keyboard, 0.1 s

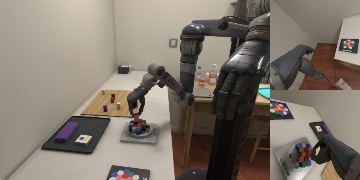R 2 418 800, 0 100 0, -93 0 -37, 8, tips 15 30 124, 15 62 125, 6 45 63, -10 43 56, -22 42 51. L 214 169 373, 0 100 0, 79 0 62, 96, tips 15 12 123, 21 -106 124, 4 -106 125, -13 -107 122, -28 -104 102. Base. Camera 522, 0 34 94, 100 1 0

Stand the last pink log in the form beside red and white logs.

R> f2 e1 x8
